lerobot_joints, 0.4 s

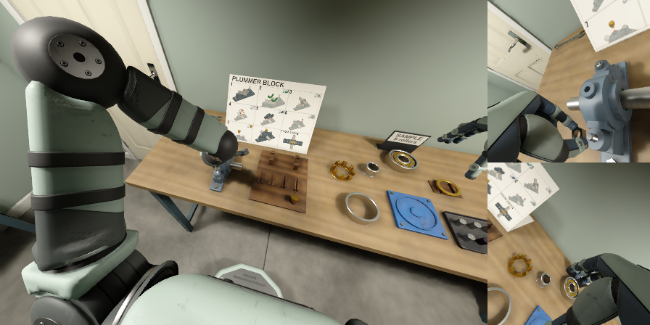R joints 169 58 47 103 80 -19 -52, 448 -356 344, 0 0 -100, 100 0 0, 81, tips 13 -10 103, 18 89 104, 3 90 105, -11 90 102. L joints 141 11 35 126 60 0 51, 453 212 115, -1 -1 -100, -70 -72 1, 6, tips 13 -26 104, 13 -51 105, 5 -38 53, -8 -36 47. Torso joints 721. Base. Head 14 52. Camera 127 18 598, 60 15 -79, 25 -97 0
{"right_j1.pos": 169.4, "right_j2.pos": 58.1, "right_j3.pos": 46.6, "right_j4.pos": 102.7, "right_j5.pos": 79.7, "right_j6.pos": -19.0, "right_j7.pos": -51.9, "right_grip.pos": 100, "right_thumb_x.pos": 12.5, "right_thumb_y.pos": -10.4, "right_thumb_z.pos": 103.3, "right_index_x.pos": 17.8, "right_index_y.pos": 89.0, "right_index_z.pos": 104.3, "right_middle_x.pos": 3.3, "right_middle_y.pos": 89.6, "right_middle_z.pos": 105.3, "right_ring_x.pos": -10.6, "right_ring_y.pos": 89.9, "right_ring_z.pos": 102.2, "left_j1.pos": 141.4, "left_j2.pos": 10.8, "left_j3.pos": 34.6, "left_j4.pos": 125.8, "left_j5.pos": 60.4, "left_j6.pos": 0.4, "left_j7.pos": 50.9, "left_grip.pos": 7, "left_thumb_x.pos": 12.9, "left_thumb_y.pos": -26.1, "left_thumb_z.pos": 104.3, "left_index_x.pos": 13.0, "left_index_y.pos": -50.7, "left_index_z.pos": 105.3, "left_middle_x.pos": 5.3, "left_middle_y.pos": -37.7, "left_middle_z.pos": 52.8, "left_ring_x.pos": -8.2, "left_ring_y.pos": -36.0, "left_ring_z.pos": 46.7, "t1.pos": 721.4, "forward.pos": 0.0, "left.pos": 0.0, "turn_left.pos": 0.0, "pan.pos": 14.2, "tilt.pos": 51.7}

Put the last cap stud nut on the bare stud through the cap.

{"right_j1.pos": 169.3, "right_j2.pos": 58.1, "right_j3.pos": 46.6, "right_j4.pos": 102.7, "right_j5.pos": 79.7, "right_j6.pos": -19.0, "right_j7.pos": -51.9, "right_grip.pos": 100, "right_thumb_x.pos": 12.5, "right_thumb_y.pos": -10.3, "right_thumb_z.pos": 103.3, "right_index_x.pos": 17.8, "right_index_y.pos": 89.0, "right_index_z.pos": 104.3, "right_middle_x.pos": 3.3, "right_middle_y.pos": 89.6, "right_middle_z.pos": 105.3, "right_ring_x.pos": -10.6, "right_ring_y.pos": 89.9, "right_ring_z.pos": 102.2, "left_j1.pos": 141.0, "left_j2.pos": 10.5, "left_j3.pos": 34.5, "left_j4.pos": 125.6, "left_j5.pos": 60.3, "left_j6.pos": 0.7, "left_j7.pos": 50.9, "left_grip.pos": 0, "left_thumb_x.pos": 13.8, "left_thumb_y.pos": -36.3, "left_thumb_z.pos": 101.3, "left_index_x.pos": 14.9, "left_index_y.pos": -40.6, "left_index_z.pos": 102.3, "left_middle_x.pos": 5.3, "left_middle_y.pos": -37.7, "left_middle_z.pos": 52.6, "left_ring_x.pos": -8.2, "left_ring_y.pos": -36.0, "left_ring_z.pos": 46.6, "t1.pos": 721.4, "forward.pos": 0.0, "left.pos": 0.0, "turn_left.pos": 0.0, "pan.pos": 14.2, "tilt.pos": 51.7}
